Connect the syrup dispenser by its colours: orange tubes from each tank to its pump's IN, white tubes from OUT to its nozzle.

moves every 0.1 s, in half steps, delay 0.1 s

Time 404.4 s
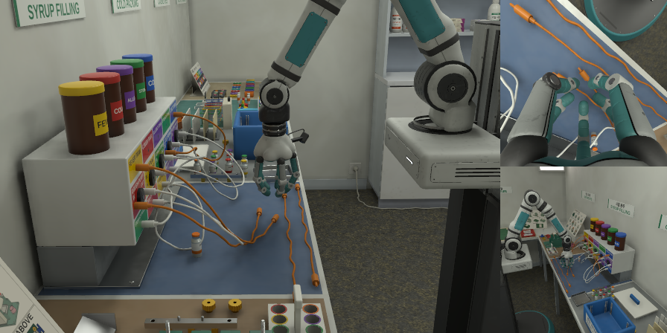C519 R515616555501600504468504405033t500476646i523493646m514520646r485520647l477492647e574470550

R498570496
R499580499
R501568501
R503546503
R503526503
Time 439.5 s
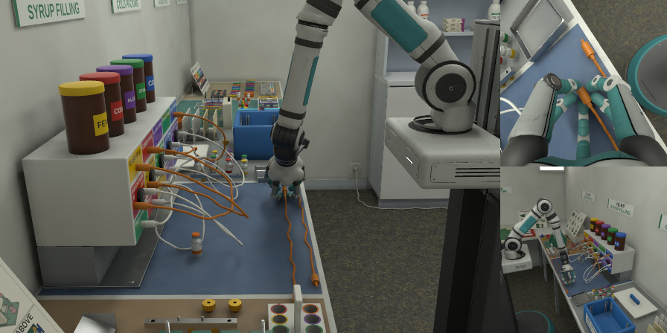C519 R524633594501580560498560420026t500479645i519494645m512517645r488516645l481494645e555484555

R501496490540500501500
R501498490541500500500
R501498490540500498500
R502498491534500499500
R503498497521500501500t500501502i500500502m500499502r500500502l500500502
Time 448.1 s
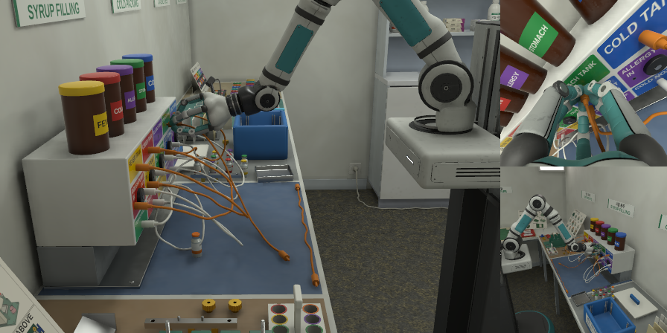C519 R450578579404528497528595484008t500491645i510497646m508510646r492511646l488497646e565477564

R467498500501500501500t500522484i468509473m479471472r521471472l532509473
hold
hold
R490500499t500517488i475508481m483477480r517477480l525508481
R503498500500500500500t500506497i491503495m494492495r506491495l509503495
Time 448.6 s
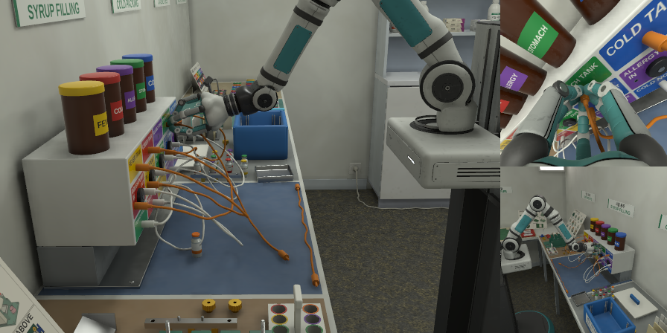C519 R449578579404528497528595484008t500491645i510497645m508510646r491511646l489497645e565478564

R506498500t500500499i500501500m499500500r500500501l500501500
R508498500t500500499i500500499m500501500r500501500l500500499
R511498500t500500499i500500499l500500499
R517498499t500500499i500500499m500500499r500500499l500500499
R528494499t500498500i502500499m501502499r499502499l498500500
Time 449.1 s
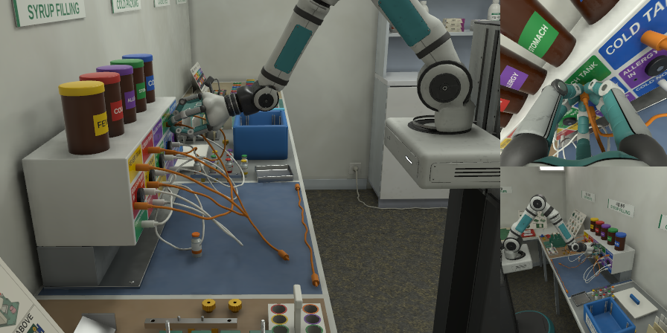C519 R450578579404528497528595484013t500488645i513496646m510512647r490513647l486496646e566476564

R535490500t500493500i507498499m503505499r496506499l493498500
R540482501t500488501i511497500m505508500r495508500l490497501
R537476501i509497501r496506500l492497501
R524482500i505498501m503504500
Rt500498501
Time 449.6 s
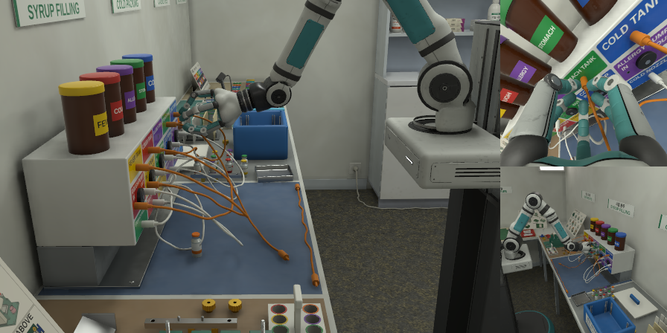C519 R459574579404528497528595484032t500477646i522493646m514519647r486519646l478493646e573472563

hold
R501498501
hold
hold
hold
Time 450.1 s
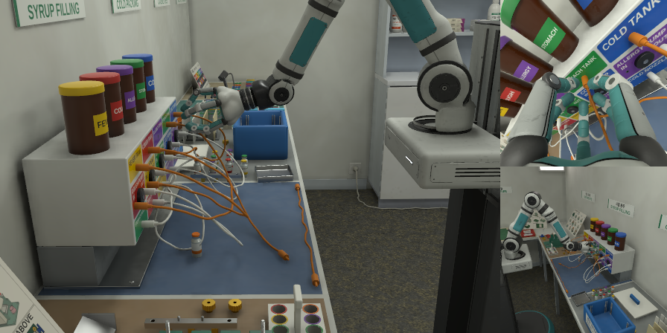C519 R460574579404528497528595484033t500475647i523493646m515520646r485520646l477493647e574472563

R503496503
hold
hold
hold
R518492495
R536484487496502499500
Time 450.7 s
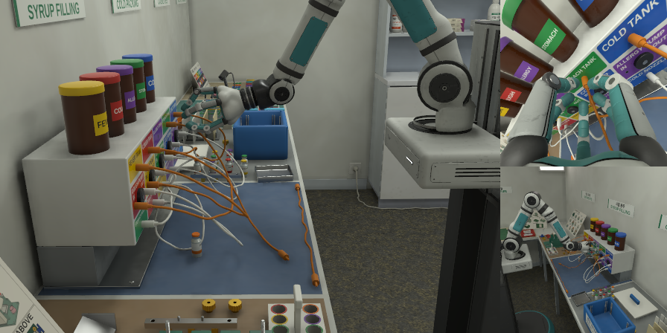C519 R460574579404528497528595484033t500475647i523493646m515520646r485520646l477493647e575471562

R554478477474512493500
R562478465449522488500
R562482454426530486500
R553490446413534482500
R543496442409538481500
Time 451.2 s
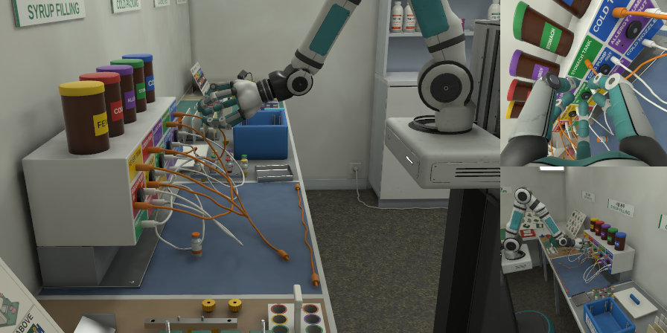C519 R474569570407536500529575441033t500475647i523493646m515520646r485520646l477493647e592463554

R535502442409540481500
R530508441409542481500
R529510445410544479500
R529514448413548479500
R531516449416550476500
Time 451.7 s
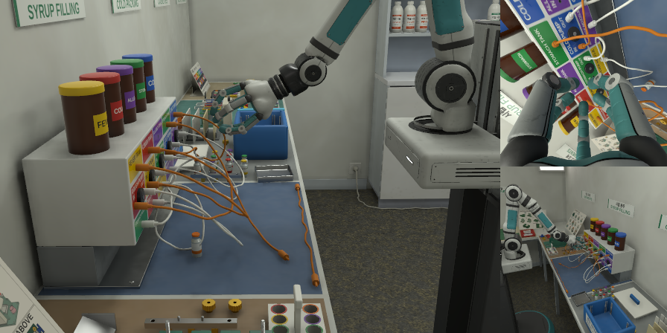C519 R483571554414552499501499400034t500475647i523493646m515520646r485520646l477493647e603461549

R532516451424550470500
R532518451436546463500
R533520449467526453500
R533522449491508445500
R531522452487518450500
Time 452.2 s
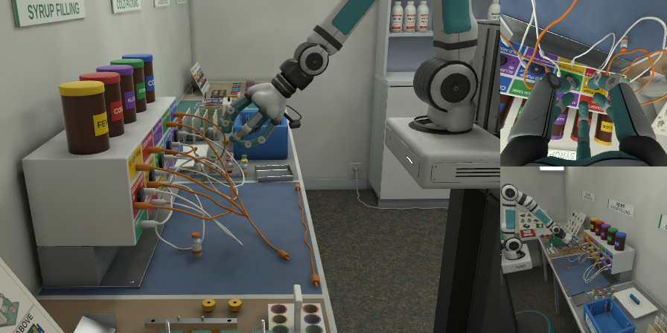C519 R492577541432573496459457419034t500475647i523493646m515520646r485520646l477493647e607460548

R529522456474540460500
R531524458466558463500
R535526456462572465500
R539532452463574466500
R547542443472566466500
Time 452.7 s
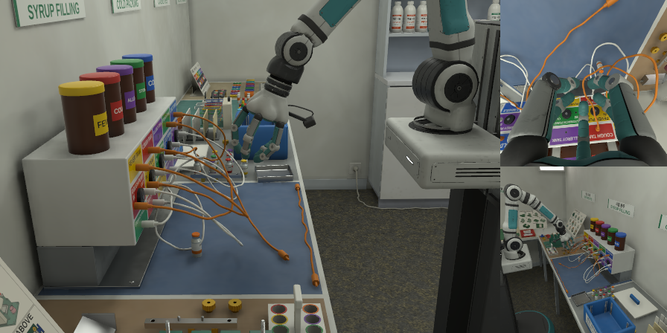C519 R501584528463593495417465456034t500475647i523493646m515520646r485520646l477493647e602461546

R553556437483544465500
R554572433496510472500
R547588440503488476500
R538602453508484477500
R524600471506488479500
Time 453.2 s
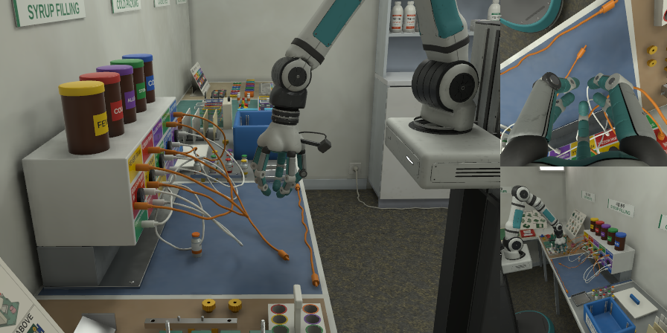C519 R516605510491599493402490484034t500475647i523493646m515520646r485520646l477493647e582468536

R511578488504494484500
R504548501502498491500
R503520503501500496500
hold
hold
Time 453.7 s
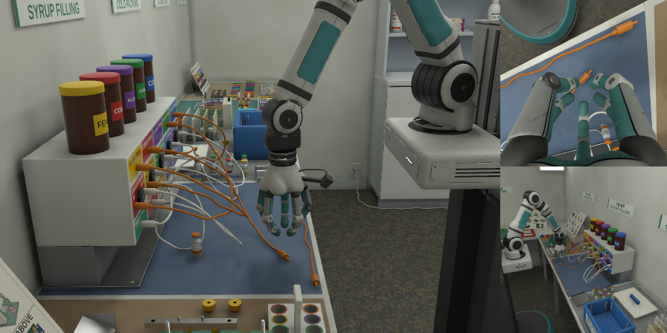C519 R518620507502600497402501480034t500475647i523493646m515520646r485520646l477493647e571474531

hold
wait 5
R500500503
hold
hold
hold
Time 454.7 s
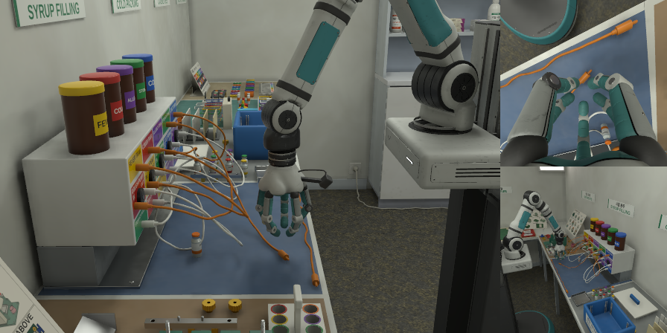C519 R518620507502600497402501480034t500475647i523493646m515520646r485520646l477493647e571474531

R501524501501506501500
R499552501501512501500
R500560500
R501550501499504501500
R501536501
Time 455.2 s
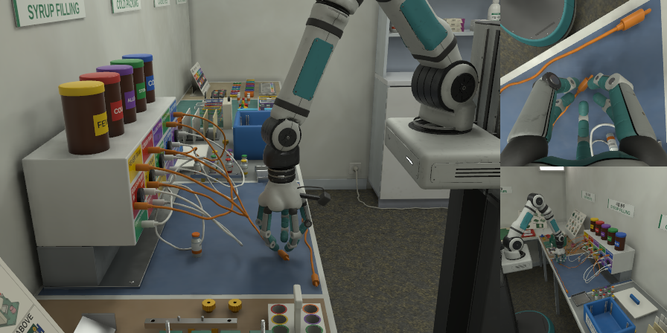C519 R518632507502600497401501486034t500475647i523493646m515520646r485520646l477493647e563480527

R501524501
R501512501
R501508501
Ri500500501
hold
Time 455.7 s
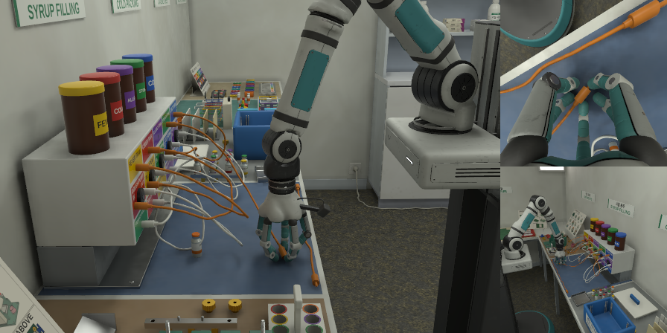C519 R517636507501600497401501487034t500475647i523493646m515520646r485520646l477493646e560483526

Rt500503500i501499500m498498500r502498500l503501500
R504500501t500503499i498501499m498498499r502498499l503501499
Ri497501499m498498499r502498499l504501499
Rt500502499i496501499m498498499r502497499l504501499
hold
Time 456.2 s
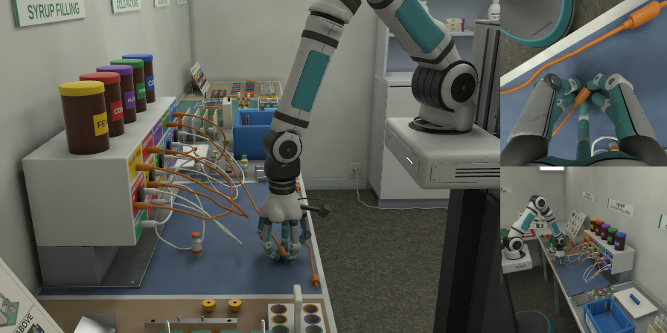C519 R518636507501600497401501487028t500479646i521494645m513518645r487518645l480493646e560483526

R503498500l502501499
R501496501493500496500t500501500i498500500
R500492506481500491500m500499500
R498490509474500487500
R499488507470500486500t500501500l501500500
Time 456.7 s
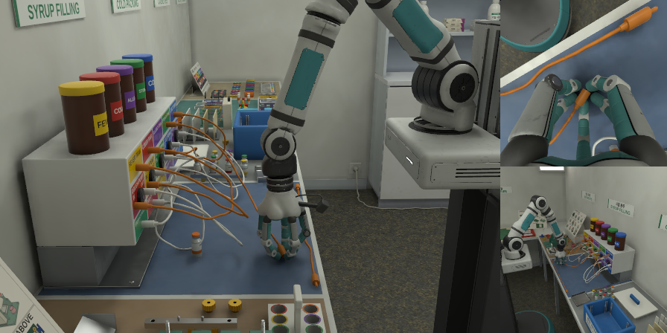C519 R518635507507599486401505486025t500480646i519494645m512516645r488517645l482494645e559483531

R499488507468502484500t500499501i502500501m501501501r499501501l498499501
R496488507467502486500l497499502
R496492507468504487500
R499494507468508487500m500501501l499500501
R499492507468510487500t500499500
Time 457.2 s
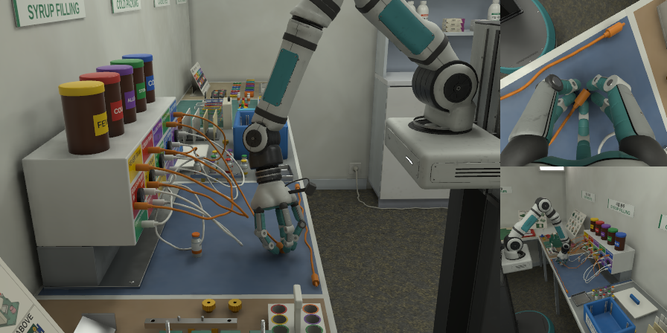C519 R517633508518590460402513487026t500479647i520494646m513517646r487518646l479493647e554486539

R499494510468510487500
R498494511468510487500
R499494510468510487500
R499496510467510489500
R499496510468510490500
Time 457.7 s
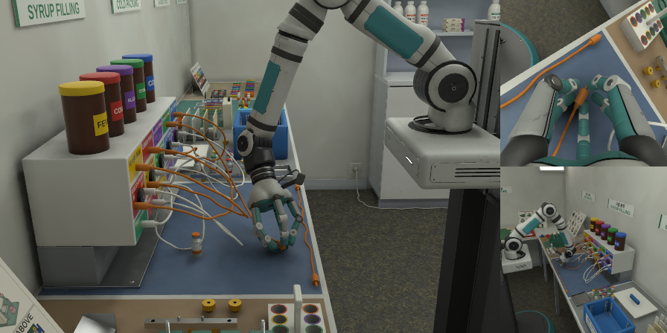C519 R516631509522569431403522491028t500478646i520494646m513518647r487518646l479493647e545495551

R498496511467510491500t500503500i498500500m499498500r501498500l503501499
R499496510467510491500t500503499i497501499m498496498r502497499l505502498
R500498511467510491500t500501500i500500501m499499500r500499500l502501499
R500498511467510491500t500503500i497501500m498497500r502497500l504502500
R499498510473508494500t500504501i497501501r502497501l504501501
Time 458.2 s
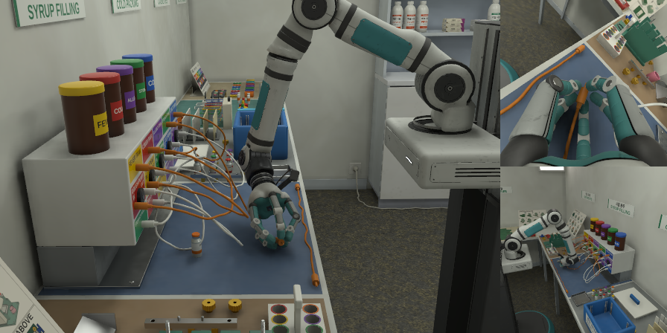C519 R515630511520543412404528492023t500481646i519494647m511516646r488516646l482494646e538507561

Ri495501500m497496500
R501498501497502500500t500505500i495501500m497496500r503496500l505502500
Rt500506499i495502499m497496500r504495499l506502499
Rt500506500i495502500m497496500r501499499l502501499
Rt500502498i497501498m498497498r502496497l504502497
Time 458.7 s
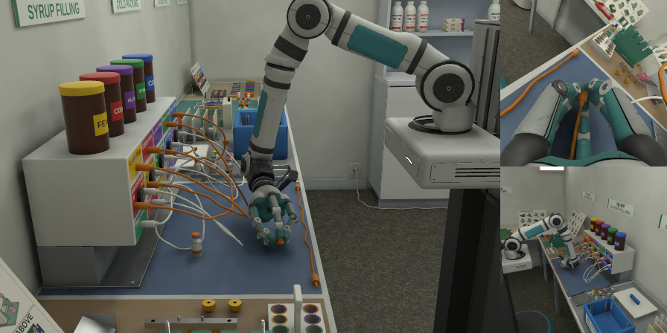C519 R515629512518538409404528493013t500487647i514496647m509512648r491513648l487495648e537509563

Rt500502498i496501498m497496497r503495497l505502497
R503500500i497501497m497496496
hold
Ri497501498m498497498r502496498
R501498499
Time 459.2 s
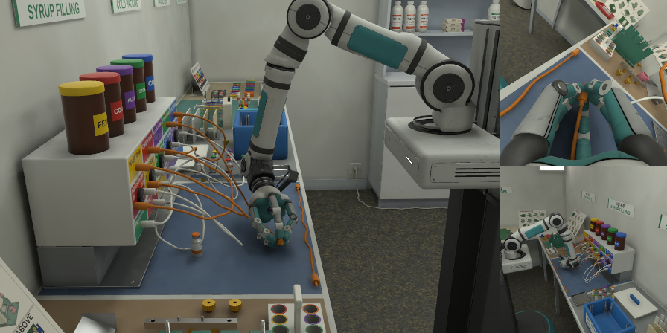C519 R515630511518538409404528493013t500487647i513496646m508512646r492512647l487495647e537510563

hold
hold
Rt500508495i489503494m492490493r507490493l512505493
R501496501t500516490i479506486m486481485r513481486l522509485
Rt500523484i470509476m481474475r518474476l530512475
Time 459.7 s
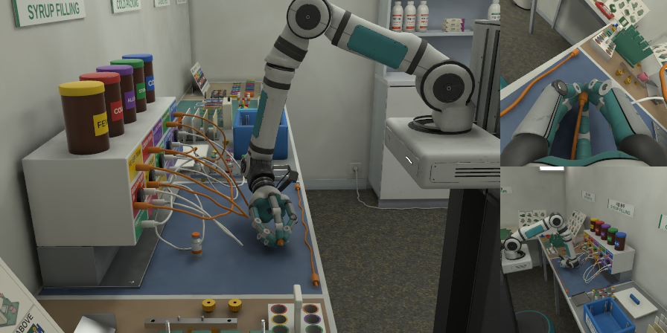C519 R515629511518538409404528493010t500488646i512496646m508511646r492511646l488496646e537509562

R501496501t500522485i471509477
R501494501r517475478
R501492501t500516489i478507484m485480482r513480484l523509483
R504488501
R504482501
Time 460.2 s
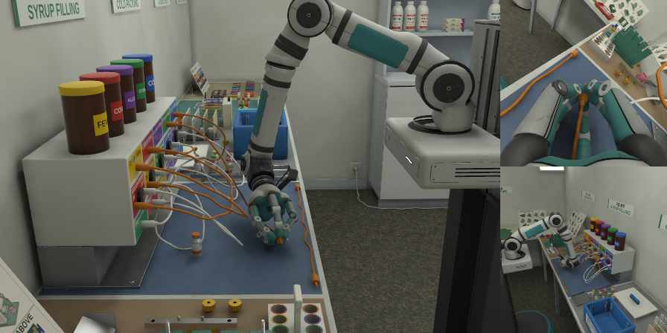C519 R515628511518538409404528493009t500488645i511496645m508510646r493511646l489496646e538508562

R501474501l523510483
R501468501
R501474501
R501486501
hold
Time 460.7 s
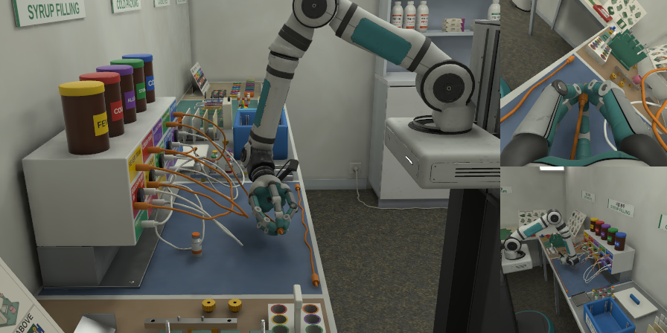C519 R515622511518538409404528493009t500488645i511496645m508510646r493511646l489496646e540503562

hold
hold
R498474514500504503500
R491450530504508504500
R487434540521514501500
R486432542538518491500t500518488i476507483m484478480r514479483l524511481
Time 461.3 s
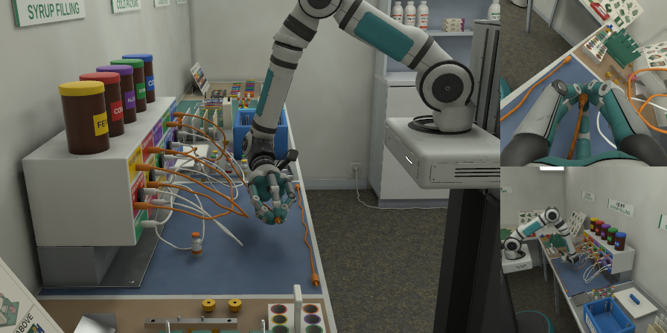C519 R513614517512544411404528501009t500488645i511496645m508510646r493511646l489496646e548493563

R484436537552526485500
R483444533559532481500t500521485i472508478m481474475r517475478l528512476
R481450532559542484500t500523483i469509475m480472472r518473475l531513473
R479454532556552489500
R479458532547556497500
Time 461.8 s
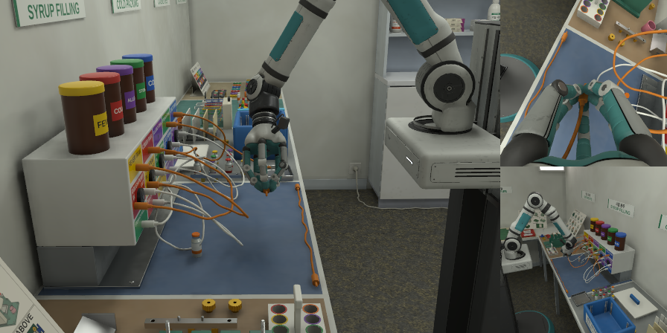C519 R508600527495582443417529548009t500489645i511496645m508510646r493511645l489496646e575470554

R477462531537558501500i470509475
R474468531530560506500
R474474528522560509500
R476478526515558514500
R471480528514554524500
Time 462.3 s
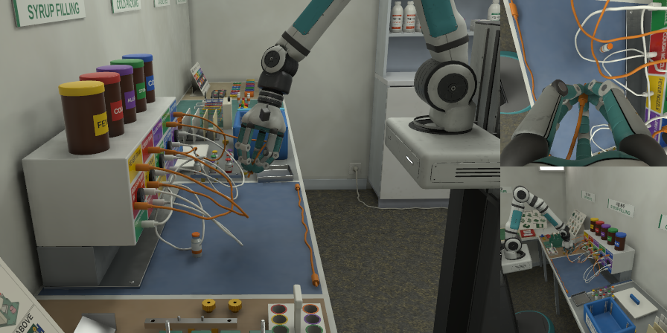C519 R500593536467591476455508589009t500489645i511496645m508510646r493511645l489496646e592463549

R464482530516548536500
R457484526517536546500
R450488522522522550500
R450496516512522546500
R451502509490530540500
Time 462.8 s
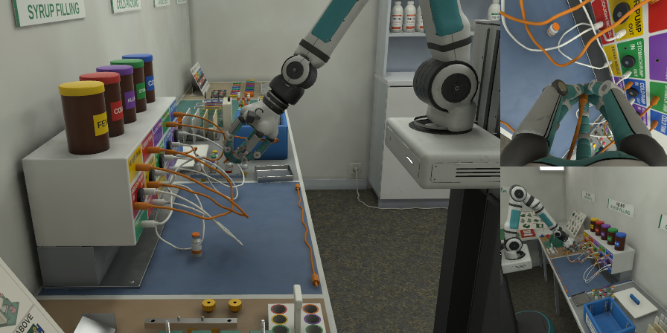C519 R486588542431572504488483598009t500489645i511496645m508510646r493511645l489496646e592463546

R452506505472534536500
R448510501462534535500m479472471l530514474
R445512498453532536500
R440516497446528538500
R436518495442524536500
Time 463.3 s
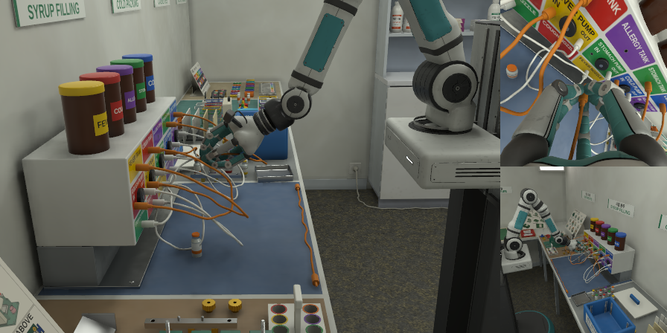C519 R472590542414550506516516597009t500489645i511496645m507510646r493511645l489496646e578469544

R435518494456516527500
R436516493479506516500
R447512495495500509500
R463508496t500521486i472509477m482475477r518475477l530510476
R482502499
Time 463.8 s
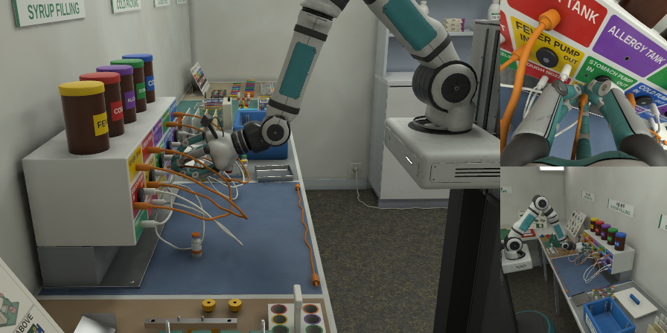C519 R455595540406535503519543588009t500489645i511497645m507510646r493511645l489496646e558481543

R496500502t500516490i478507484m486480484r514480484l524508483
Rm486480483r514480483
R503498503499500501500
Rl524509482
hold
hold
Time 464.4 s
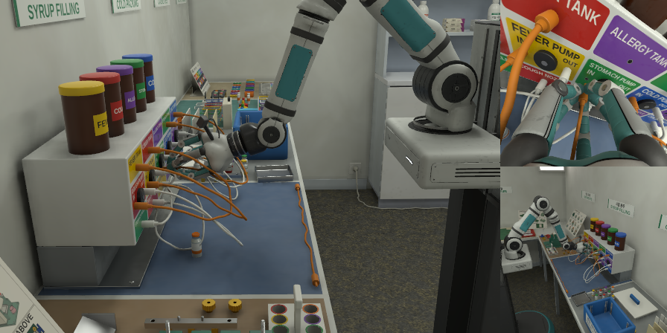C519 R454595540406534503519544588009t500488646i511496645m508510646r493511646l489496646e557482543

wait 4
R500498503
R496498504
R492498503501502501500
R492498503
R492498500
R490496502
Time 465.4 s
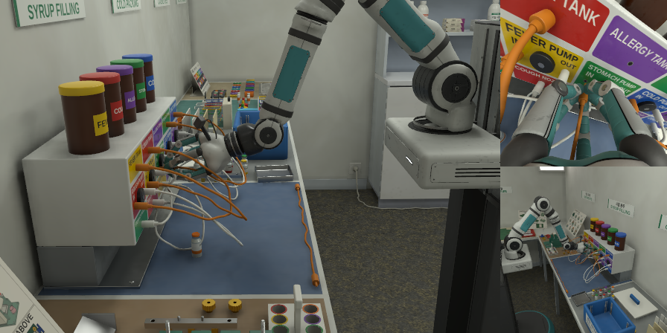C519 R451595540406534504519543588009t500488646i511496645m508510646r493511646l489496646e556483543

R490496502
R493498502
R492498503t500519488i475508481m484478481r515478481l526510480
R489498503t500521485i472509477m482476477r517475477l529510476
R487498505t500523483i469510474m480473474r519473474l532511473
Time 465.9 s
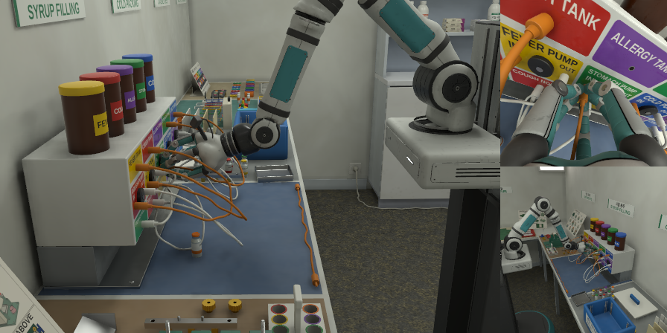C519 R449595540406534504519543588009t500489645i511497645m508510646r493511645l489496646e555484542

Rm480473473l532511472
R501498501
R503500503
R502500504
hold
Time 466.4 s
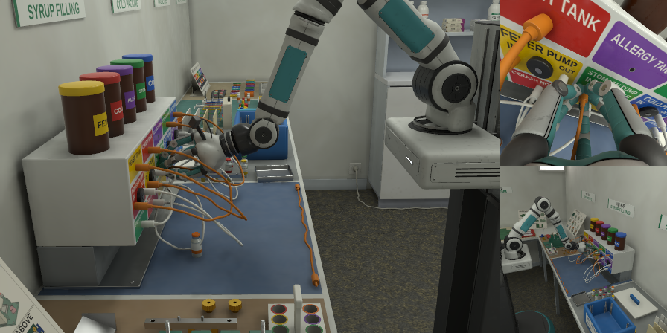C519 R449595540406534504519543588009t500489645i511497645m507510646r493511645l489496646e555484543

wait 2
R493498505
R487498505
R480500504
R475500504
R472500504
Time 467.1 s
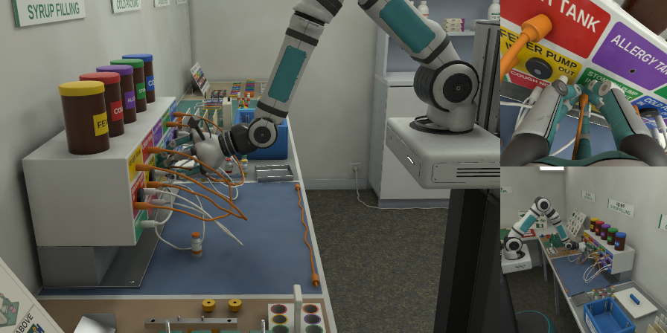C519 R448595540406534504519543588009t500489645i511497645m507511646r493511645l489496645e555484543

R470500505
R473498505
hold
R473500505
hold
Rr520472473l532511473
R482500505t500519487i474508479m484476478r517476478l528510478
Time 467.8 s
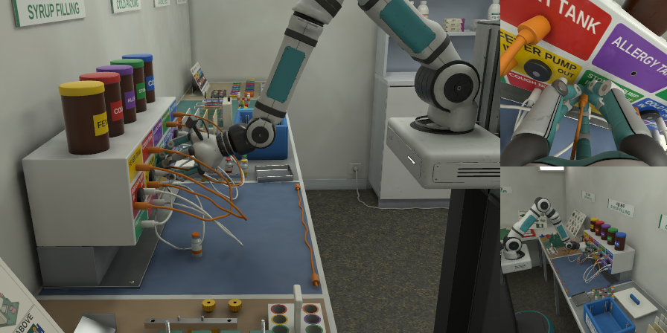C519 R447595540406534504519543588009t500489645i511497645m507511645r492511645l489496645e554485543

R496500504499500499500t500505495i489503491m493489490r508489490l512504490
R502498504t500491500i506497500m504504499r497504499l494499499
R504498504t500487502i512496502m507509501r493509501l488497501
R510498504t500487503i513496503m508511503r492510502l487497502
R516496504t500490503i512496503m508512504l489497503
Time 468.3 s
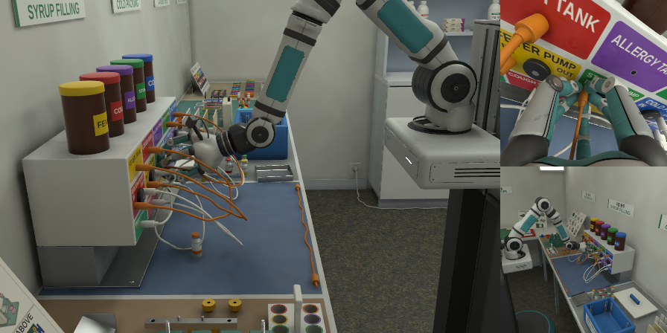C519 R448595540406535504519543588021t500480645i517494645m509513643r489516645l482494645e555484543

R523494502i509497502m508511504r498503501l496499501
R531492502t500500499i502499500
R537484501t500502499i498501499m500499500r501499500l501501499
R540476501i497501500m498496499l501500500
R530480500m497496499l501500500
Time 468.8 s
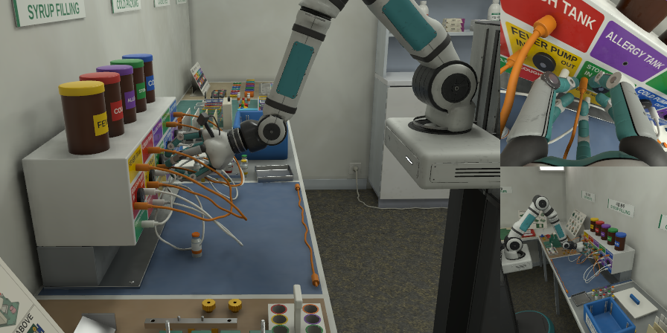C519 R456592540406535504519543588036t500475646i525492647m516522647r485520646l476492646e561479543

R514490502
Ri499500500
hold
hold
hold
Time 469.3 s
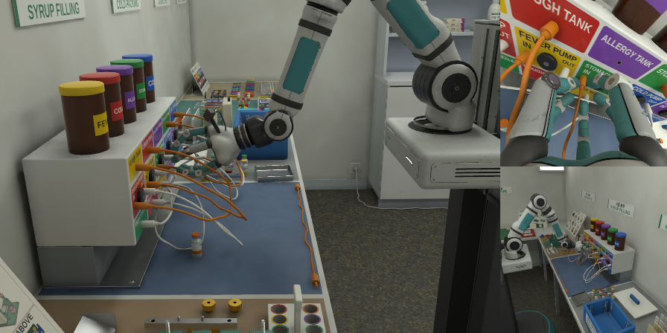C519 R458591540406535504519543588034t500475646i523492647m515520647r486520646l476492647e562478543

hold
hold
hold
R519490504
R538480506
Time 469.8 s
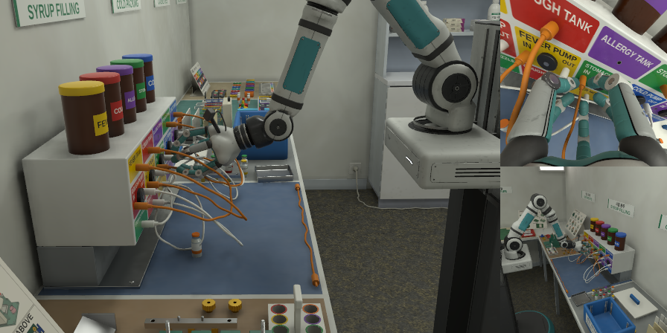C519 R459591540406535504519543588033t500475646i523492647m515520647r486520646l476492647e563477543

R560472506498500493500
R575470507495500485500
R595480503489500471500
R607496496486498457500
R611512477487494447500
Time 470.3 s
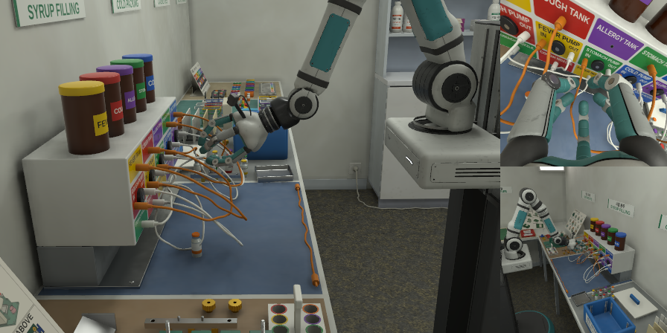C519 R481586540415553500528544585033t500475646i523492647m515520647r486520646l477492647e586465546

R607526460489492438500
R601534444496486434500
R594532431502480431500
R586526419506478432500
R578520406510476436500
